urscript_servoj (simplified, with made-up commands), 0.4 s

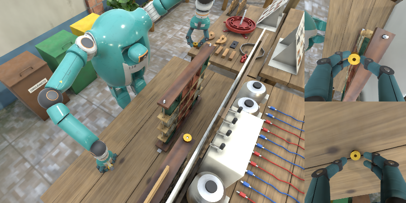R joints 66 76 -95 80 -82 50 -75, 426 -480 47, 0 0 -100, 1 -100 0, 39, tips 0 -29 146, 12 28 146, -12 28 147. L joints 132 70 -98 100 -54 93 83, 405 193 498, 0 0 -100, 87 49 0, 18, tips 0 17 144, 12 -18 146, -12 -18 146. Torso joints 486. Base. Camera 839 -498 1049, -46 40 -80, 68 73 -3
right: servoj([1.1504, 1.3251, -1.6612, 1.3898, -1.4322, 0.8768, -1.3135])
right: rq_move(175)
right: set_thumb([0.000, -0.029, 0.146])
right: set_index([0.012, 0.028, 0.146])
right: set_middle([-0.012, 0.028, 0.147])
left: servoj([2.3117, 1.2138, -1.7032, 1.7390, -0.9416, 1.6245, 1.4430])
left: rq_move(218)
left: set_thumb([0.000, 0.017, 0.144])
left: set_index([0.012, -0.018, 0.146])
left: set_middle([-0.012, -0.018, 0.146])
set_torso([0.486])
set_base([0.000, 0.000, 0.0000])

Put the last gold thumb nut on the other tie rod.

right: servoj([1.1563, 1.3337, -1.6596, 1.3999, -1.4354, 0.8765, -1.3095])
right: rq_move(176)
right: set_middle([-0.012, 0.028, 0.146])
left: servoj([2.3609, 1.2453, -1.8548, 1.5334, -0.9578, 1.6679, 1.8905])
left: rq_move(248)
left: set_thumb([0.000, -0.002, 0.136])
left: set_index([0.012, -0.002, 0.140])
left: set_middle([-0.012, -0.002, 0.140])
set_torso([0.485])
set_base([0.000, 0.000, 0.0001])
